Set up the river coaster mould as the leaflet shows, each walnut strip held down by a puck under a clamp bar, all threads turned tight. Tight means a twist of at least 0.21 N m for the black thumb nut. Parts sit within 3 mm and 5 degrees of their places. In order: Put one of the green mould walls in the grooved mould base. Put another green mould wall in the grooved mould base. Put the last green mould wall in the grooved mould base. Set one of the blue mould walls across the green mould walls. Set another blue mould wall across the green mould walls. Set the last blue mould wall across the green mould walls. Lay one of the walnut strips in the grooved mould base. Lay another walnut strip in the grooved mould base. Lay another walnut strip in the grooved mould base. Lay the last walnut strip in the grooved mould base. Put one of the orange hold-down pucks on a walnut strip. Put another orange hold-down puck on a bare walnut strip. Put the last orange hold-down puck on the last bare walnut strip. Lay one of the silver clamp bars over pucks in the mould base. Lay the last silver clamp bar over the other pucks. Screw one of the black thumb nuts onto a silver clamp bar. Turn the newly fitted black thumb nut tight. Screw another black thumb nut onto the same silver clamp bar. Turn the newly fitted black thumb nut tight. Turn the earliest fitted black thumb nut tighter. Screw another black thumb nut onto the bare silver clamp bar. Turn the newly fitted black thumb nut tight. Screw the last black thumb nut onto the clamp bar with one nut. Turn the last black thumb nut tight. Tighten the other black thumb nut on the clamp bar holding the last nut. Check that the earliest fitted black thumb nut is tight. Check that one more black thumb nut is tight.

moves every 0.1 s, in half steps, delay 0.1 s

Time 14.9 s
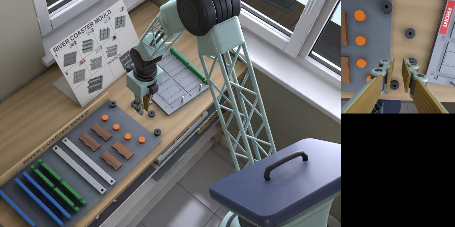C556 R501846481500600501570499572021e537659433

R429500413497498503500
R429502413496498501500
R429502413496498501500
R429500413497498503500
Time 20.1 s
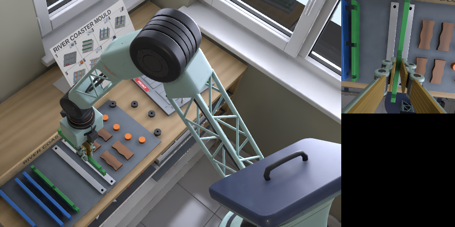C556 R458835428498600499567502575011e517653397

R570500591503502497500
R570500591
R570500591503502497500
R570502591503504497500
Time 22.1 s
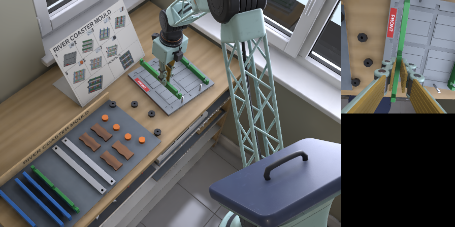C556 R528837521499600498572502569011e558662450

R556544577506502499500
R544554560506502499500
R530556540
R515550521
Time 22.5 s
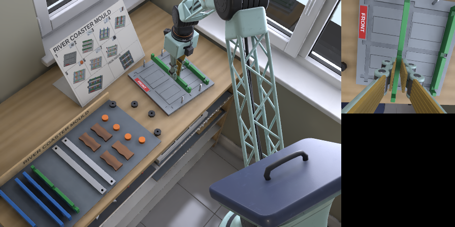C556 R539847536499600499574502568011e565674464

R506538509503502497500
R501520504
R498506500502500500500
hold
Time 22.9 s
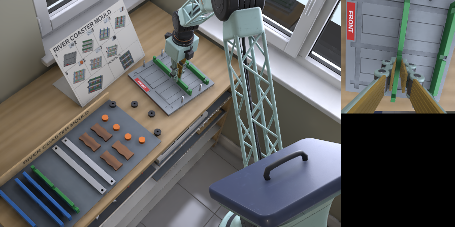C556 R540853538500600500574500567011e564677467

R500500500
R500502500
R500504500
R500506500
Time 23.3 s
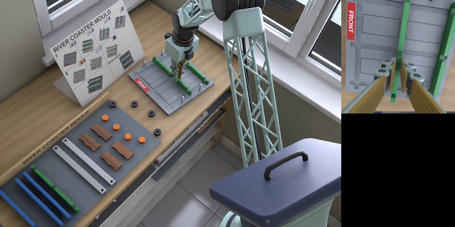C556 R540853537500600500574500567011e564677467

R500508500
R500508500
R500508500
R500508500
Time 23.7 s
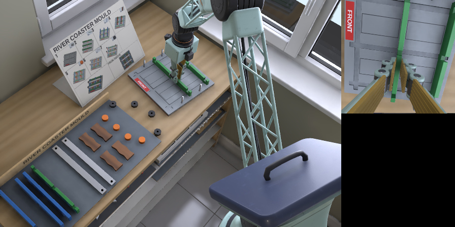C556 R540855537500600500574500567011e563678468

R500508500
R500508500
hold
hold
R500500500
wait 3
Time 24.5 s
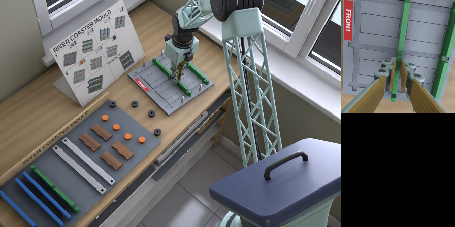C556 R540856537500600500574500567011e563678468

hold
R500500500500500500510
hold
hold
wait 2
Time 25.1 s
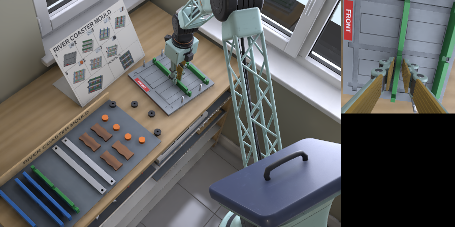C556 R540856537500600500574500567021e563678468

hold
R500486500
R497472497
R485458479
R470456460
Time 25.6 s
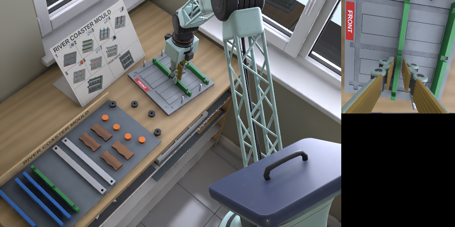C556 R540852537500600501574500567021e563675465

R451466437500498500500
R437482420
R431496411498496498500
R432498409
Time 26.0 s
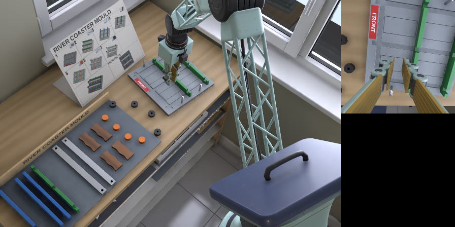C556 R531846525499600501573499568021e559668457

R431500411498498500500
R431502411
R431500411496498501500
R431498411496496501500
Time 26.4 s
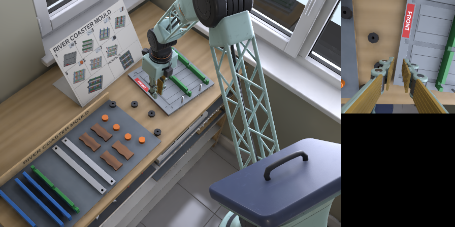C556 R514846504501600502572498569021e546663444

R431500411
R432502409497498503500
R431500411497498503500
R431498411497496503500
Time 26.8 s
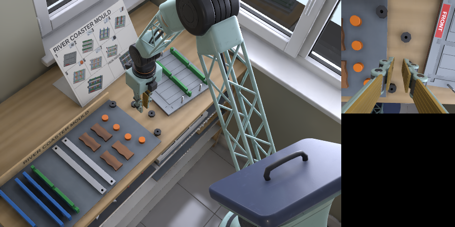C556 R500846484501600502571498571021e536660433

R431500411
R431502411496498501500
R431500411496498501500
R430500409
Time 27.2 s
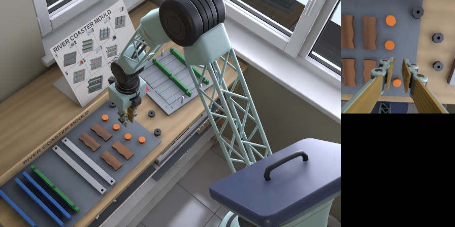C556 R486846466501600502570498572021e526659422

R430500409497496503500
R431502411
R431502411
R431500411497498503500
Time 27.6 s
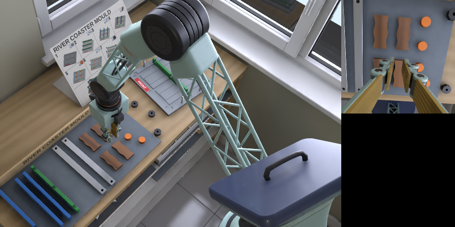C556 R473846449501600502568498573021e519658412

R429500412
R431500411497496503500
R428502410
R430500409
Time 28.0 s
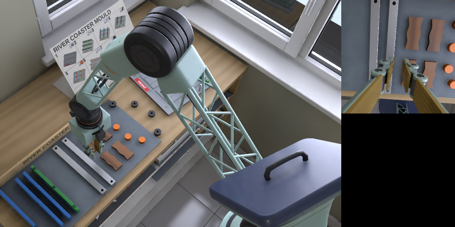C556 R459846430501600502567498574021e510659400

R428500410496498501500
R431500411494496501500
R432502415
R437502422497498503500
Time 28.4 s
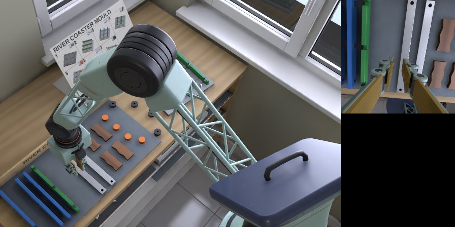C556 R442846409501600501565498576021e500662385

R446504432
R458508448497498503500
R474512465
R483512481
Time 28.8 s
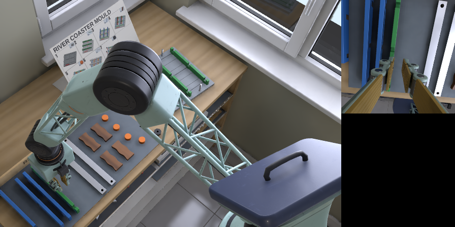C556 R433846396501600501565498576021e495664378

R492508494
hold
hold
hold
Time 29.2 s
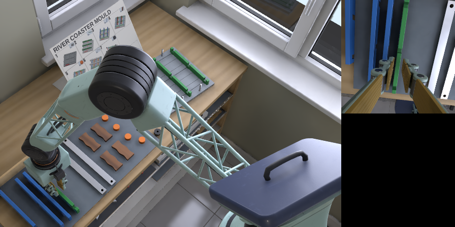C556 R431848394500600500565500576021e494665377

R500512500
R502524500
R500534500
R500536500
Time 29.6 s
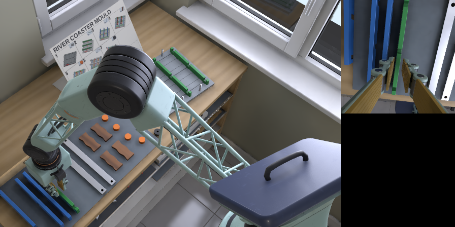C556 R431852394500600500565500576021e491668378

R500530500
R500522500
R500510500
hold
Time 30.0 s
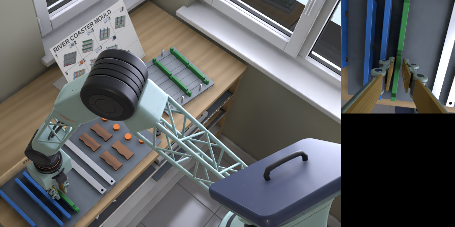C556 R431857394500600500565500576021e489670379

hold
R500498500500500500479
hold
hold
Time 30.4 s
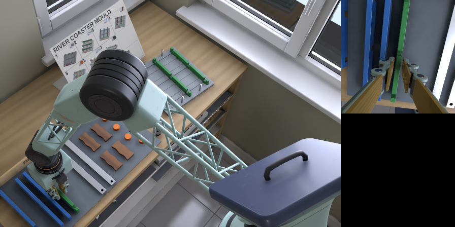C556 R431857394500600500565500576015e488671379

hold
hold
hold
R500484500
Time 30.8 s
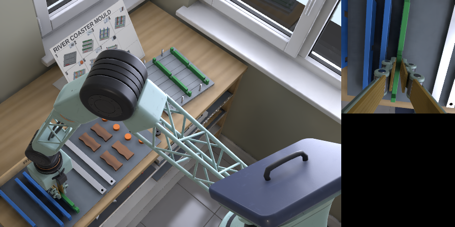C556 R431857394500600500565500576011e488671379

R502466502
R511446514
R521436530
R539442557500502500500
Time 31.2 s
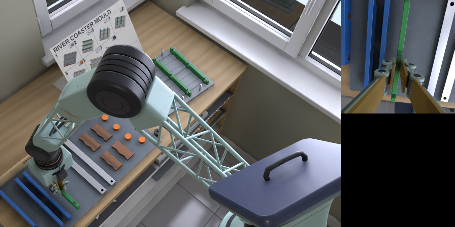C556 R433847397499600500564500577011e496664379

R555458578500504500500
R563480590500504498500
R566486592
R566496592502502498500
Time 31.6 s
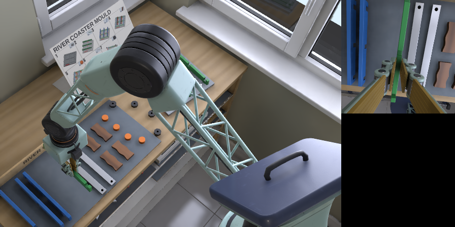C556 R444841412499600499566502575011e504659387

R568498593503504497500
R567500596
R568500593503502497500
R568502591503502497500
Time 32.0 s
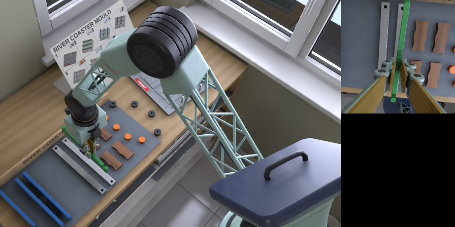C556 R458841432499600499567502574011e513657400

R568502591503504497500
R566502594
R566500594503502497500
R566500594503502497500
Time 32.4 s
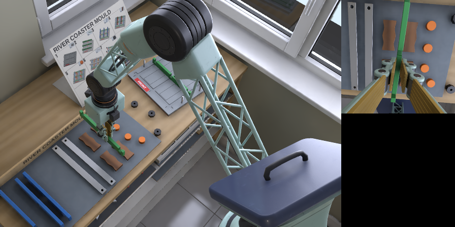C556 R474841454499600499569502572011e523656415

R566500594503504497500
R566502594
R566500594503502497500
R567500596503502497500
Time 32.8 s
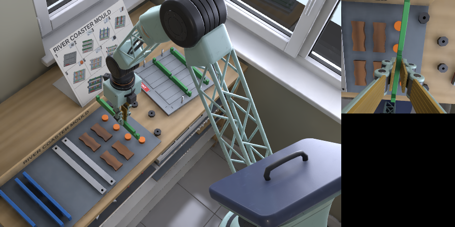C556 R486841471499600498570502571011e530657424

R567500596503504497500
R566502594
R566502594
R566506594503502497500
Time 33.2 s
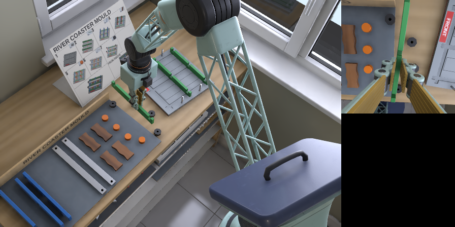C556 R499841491499600498572502570011e539660435

R566508594503504497500
R563518590504504499500
R559528581
R546538568504502499500
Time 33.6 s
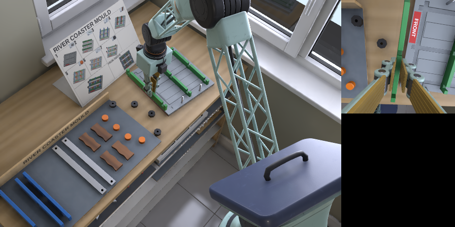C556 R515844512499600498573502568011e549666450

R533544548
R519542529505502497500
R507534511
R500518502
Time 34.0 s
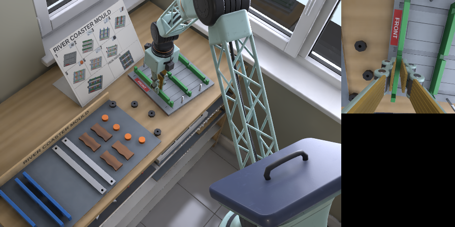C556 R519852519500600499574501567011e550672457

hold
hold
hold
R500504500
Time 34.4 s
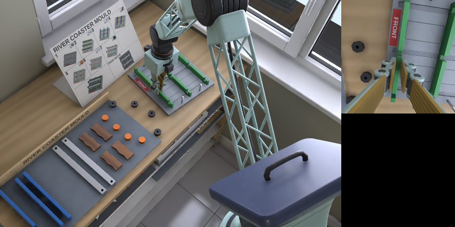C556 R519853519500600500574500567011e550673457

R500506500502500500500
R500508500
R500506498
R500508500
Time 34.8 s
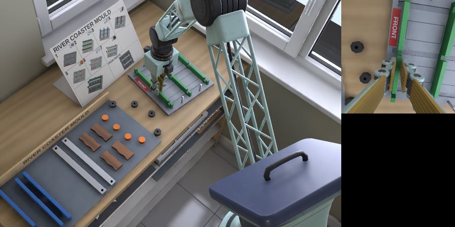C556 R519854519500600501574499567011e549673457

R500508500
R500508500
hold
R500506500
